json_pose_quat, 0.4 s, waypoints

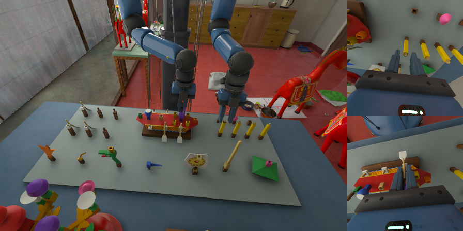R 338 69 101, 0 0 -100, 0 100 0, 12. L 405 248 118, 21 0 -98, 0 100 0, 30. Base. Camera 869 53 560, -72 -3 -69, -7 100 4
{"right": {"position": [0.338, 0.069, 0.101], "rotation": [0.000, 0.002, -1.000, -0.001], "gripper": 0.012}, "left": {"position": [0.405, 0.248, 0.118], "rotation": [0.105, -0.002, 0.994, -0.002], "gripper": 0.030}, "base": [0.000, 0.000, 0.000]}

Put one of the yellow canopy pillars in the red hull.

{"right": {"position": [0.338, 0.069, 0.085], "gripper": 0.007}, "left": {"position": [0.405, 0.249, 0.099], "gripper": 0.008}}
